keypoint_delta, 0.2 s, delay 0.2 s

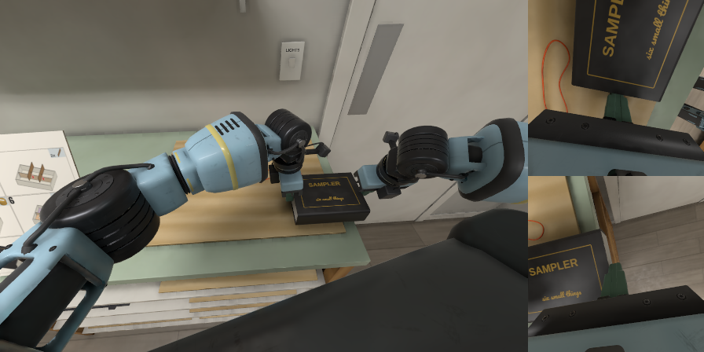R 268 422 335, -2 94 34, 100 0 8, 0. L 68 432 325, 11 99 1, 6 0 -100, 0. Base. Head -18 47. Camera 1379, 0 73 68, 100 0 0

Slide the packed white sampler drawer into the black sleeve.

R500500500501500500501500500 L501500500499500500499500500 B500500500 E499500
